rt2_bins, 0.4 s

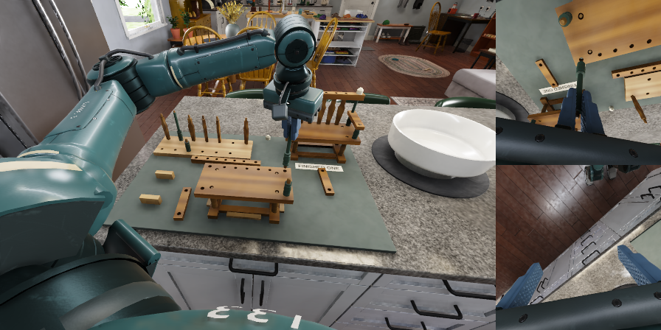R 337 -333 407, 0 0 -100, 0 100 0, 110. L 508 219 226, 26 1 -97, -1 100 1, 8. Base. Head 36 41. Camera 98 49 500, 61 44 -65, 59 -81 0

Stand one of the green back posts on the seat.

0 128 128 128 128 128 128 0 128 128 114 128 126 130 255 128 128 128 128 128
